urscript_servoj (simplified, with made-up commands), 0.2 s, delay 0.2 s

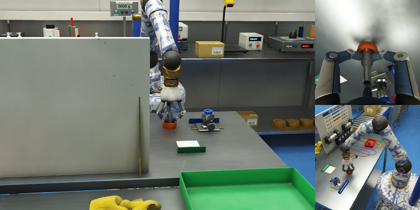R joints 2 28 12 108 -8 45 -105, 496 60 881, 0 0 -100, -50 87 0, 19, tips 0 -20 132, 15 9 132, -13 8 132. Torso joints 496. Base. Camera 1826 -144 1400, -94 11 -32, 11 99 1
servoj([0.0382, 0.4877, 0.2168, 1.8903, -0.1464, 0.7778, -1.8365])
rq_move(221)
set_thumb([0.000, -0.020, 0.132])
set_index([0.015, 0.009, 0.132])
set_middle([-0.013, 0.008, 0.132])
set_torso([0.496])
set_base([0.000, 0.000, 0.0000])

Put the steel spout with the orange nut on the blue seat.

servoj([0.0431, 0.4723, 0.2204, 1.8871, -0.1419, 0.7959, -1.8417])
rq_move(247)
set_thumb([0.000, -0.008, 0.125])
set_index([0.000, 0.000, 0.121])
set_middle([-0.001, 0.001, 0.122])
set_base([0.000, 0.000, 0.0001])
